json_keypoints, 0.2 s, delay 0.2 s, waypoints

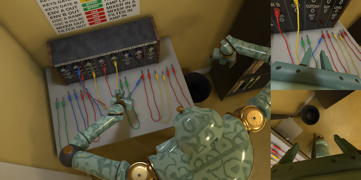R 414 -434 924, 0 -1 -100, -66 -75 1, 110. L 504 110 920, 57 -51 -64, -66 -75 1, 27. Base. Camera 20 225 2227, 34 -12 -93, -46 -89 -6
{"right": {"points": [414.2, -433.5, 1044.4, 456.9, -385.6, 924.0, 370.9, -483.0, 924.9]}, "left": {"points": [435.7, 172.0, 996.7, 488.5, 92.6, 920.1, 519.9, 128.3, 919.5]}, "base": [0.0, 0.0, 0.000]}

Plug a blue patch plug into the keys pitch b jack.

{"right": {"points": [414.1, -433.0, 1044.1, 457.0, -385.2, 923.6, 371.1, -482.8, 924.5]}, "left": {"points": [459.3, 129.4, 956.4, 509.6, 48.1, 880.1, 542.1, 82.7, 879.4]}, "base": [0.2, -0.1, -0.001]}
